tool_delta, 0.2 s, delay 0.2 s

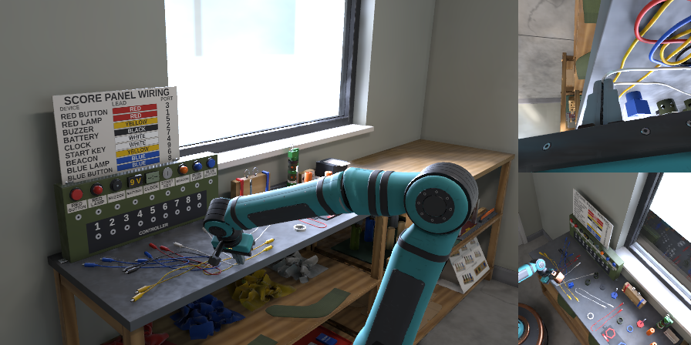R -49 632 1236, 19 82 54, -94 0 33, 1. Camera 1508, 0 28 96, 100 -1 0

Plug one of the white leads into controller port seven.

R539521461500500500499
